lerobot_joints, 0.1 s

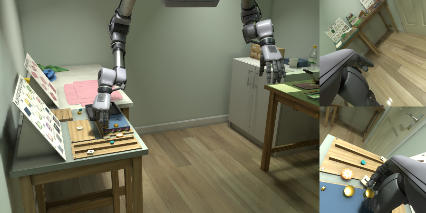R joints -44 19 94 -8 -15 33, 175 -394 50, 0 0 -100, 99 -15 0, 23, tips 15 28 124, 22 66 125, 5 66 125, -11 40 66, -27 38 59. L joints -56 26 143 -1 -51 26, 217 314 266, 0 0 -100, -100 0 0, 96, tips 15 12 123, 26 -105 124, 5 -106 125, -16 -106 122, -40 -102 103. Torso joints 784. Base. Camera 1489 -252 595, -94 7 -33, 8 100 0
{"right_j1.pos": -44.4, "right_j2.pos": 19.0, "right_j3.pos": 94.3, "right_j4.pos": -7.7, "right_j5.pos": -14.8, "right_j6.pos": 33.0, "right_grip.pos": 24, "right_thumb_x.pos": 14.9, "right_thumb_y.pos": 27.9, "right_thumb_z.pos": 123.9, "right_index_x.pos": 22.2, "right_index_y.pos": 66.2, "right_index_z.pos": 125.0, "right_middle_x.pos": 5.0, "right_middle_y.pos": 66.2, "right_middle_z.pos": 124.6, "right_ring_x.pos": -11.3, "right_ring_y.pos": 40.2, "right_ring_z.pos": 66.1, "right_little_x.pos": -27.1, "right_little_y.pos": 37.6, "right_little_z.pos": 59.1, "left_j1.pos": -55.5, "left_j2.pos": 25.6, "left_j3.pos": 143.1, "left_j4.pos": -1.4, "left_j5.pos": -50.9, "left_j6.pos": 26.5, "left_grip.pos": 100, "left_thumb_x.pos": 15.0, "left_thumb_y.pos": 12.0, "left_thumb_z.pos": 123.1, "left_index_x.pos": 25.9, "left_index_y.pos": -105.4, "left_index_z.pos": 124.4, "left_middle_x.pos": 5.0, "left_middle_y.pos": -106.2, "left_middle_z.pos": 125.3, "left_ring_x.pos": -16.1, "left_ring_y.pos": -106.3, "left_ring_z.pos": 121.7, "left_little_x.pos": -39.7, "left_little_y.pos": -102.0, "left_little_z.pos": 103.2, "t1.pos": 784.1, "forward.pos": 0.0, "left.pos": 0.0, "turn_left.pos": 0.0}

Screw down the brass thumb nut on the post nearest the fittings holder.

{"right_j1.pos": -44.8, "right_j2.pos": 23.8, "right_j3.pos": 98.3, "right_j4.pos": 22.5, "right_j5.pos": -16.0, "right_j6.pos": -2.1, "right_grip.pos": 24, "right_thumb_x.pos": 14.9, "right_thumb_y.pos": 28.0, "right_thumb_z.pos": 123.9, "right_index_x.pos": 22.0, "right_index_y.pos": 66.3, "right_index_z.pos": 125.0, "right_middle_x.pos": 5.0, "right_middle_y.pos": 65.9, "right_middle_z.pos": 124.6, "right_ring_x.pos": -11.5, "right_ring_y.pos": 40.5, "right_ring_z.pos": 65.9, "right_little_x.pos": -27.5, "right_little_y.pos": 37.5, "right_little_z.pos": 58.5, "left_j1.pos": -55.5, "left_j2.pos": 25.5, "left_j3.pos": 143.2, "left_j4.pos": -1.4, "left_j5.pos": -50.9, "left_j6.pos": 26.4, "left_grip.pos": 100, "left_thumb_x.pos": 15.0, "left_thumb_y.pos": 11.9, "left_thumb_z.pos": 123.1, "left_index_x.pos": 25.9, "left_index_y.pos": -105.4, "left_index_z.pos": 124.4, "left_middle_x.pos": 5.0, "left_middle_y.pos": -106.2, "left_middle_z.pos": 125.3, "left_ring_x.pos": -16.1, "left_ring_y.pos": -106.3, "left_ring_z.pos": 121.7, "left_little_x.pos": -39.7, "left_little_y.pos": -102.0, "left_little_z.pos": 103.2, "t1.pos": 784.1, "forward.pos": 0.2, "left.pos": 0.0, "turn_left.pos": 0.0}
